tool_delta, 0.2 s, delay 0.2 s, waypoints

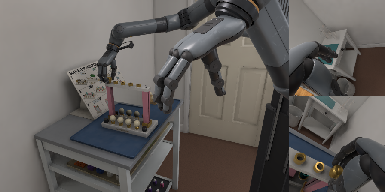R -186 316 999, 0 100 1, -59 1 -81, 28, tips 15 25 123, 25 68 124, 6 69 125, -13 41 62. L 79 147 354, 0 100 0, 96 0 28, 96, tips 17 13 122, 29 -106 123, 6 -107 125, -18 -107 121. Camera 1346, -2 38 92, 100 4 0

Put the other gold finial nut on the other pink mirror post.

R500500495500500500505t501498500i500503500m500502499r500499504 L500500500500500500500
